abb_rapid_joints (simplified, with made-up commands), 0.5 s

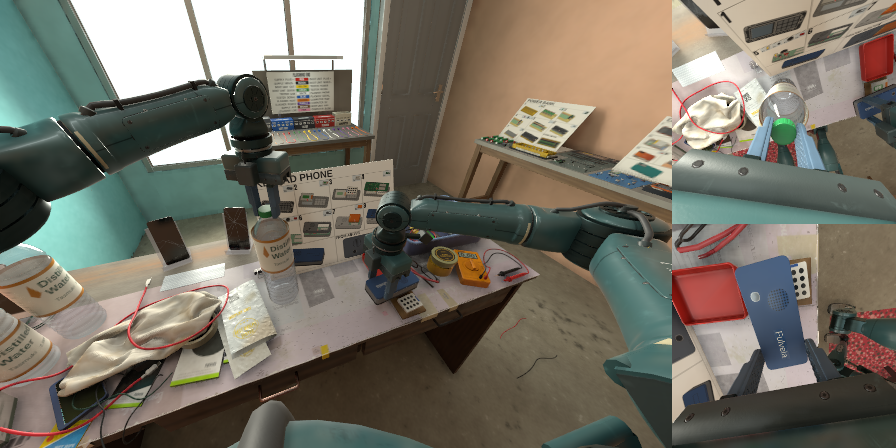R joints 80 51 -88 109 82 -86 -44, 433 -212 95, 0 1 -100, -98 -21 0, 57. L joints 104 8 -89 62 101 -99 28, 536 23 278, -1 0 -100, -45 -89 0, 30. Torso joints 328. Base. Head -14 36. Camera 114 -21 532, 78 -20 -59, -24 -97 0
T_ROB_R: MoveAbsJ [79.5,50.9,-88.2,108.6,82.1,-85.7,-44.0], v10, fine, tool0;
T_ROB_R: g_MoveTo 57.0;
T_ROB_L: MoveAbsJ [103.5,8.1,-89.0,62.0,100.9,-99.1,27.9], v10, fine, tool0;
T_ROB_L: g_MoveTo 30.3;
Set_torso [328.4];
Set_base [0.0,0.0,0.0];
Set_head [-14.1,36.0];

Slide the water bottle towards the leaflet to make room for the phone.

T_ROB_R: MoveAbsJ [79.4,49.8,-88.3,108.7,81.6,-85.5,-52.8], v20, fine, tool0;
T_ROB_R: g_MoveTo 45.0;
T_ROB_L: MoveAbsJ [103.4,8.1,-89.1,62.0,100.9,-99.0,27.9], v10, fine, tool0;
T_ROB_L: g_MoveTo 19.7;
